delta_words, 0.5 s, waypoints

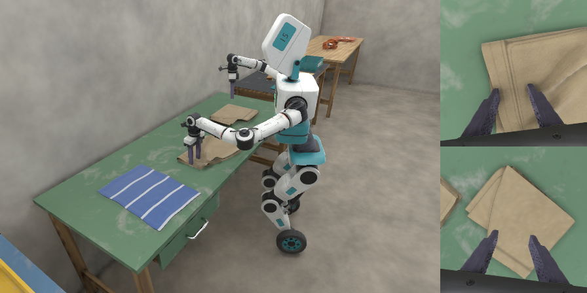R 72 703 1847, -1 100 1, 5 -1 100, 60. L -163 864 1268, -6 100 4, 53 0 85, 54. Base. Camera 1681, -1 52 85, 100 2 0

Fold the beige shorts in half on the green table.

R left 1 L right 3 down 5 away 6 tipaway 0 close 15 B500500500
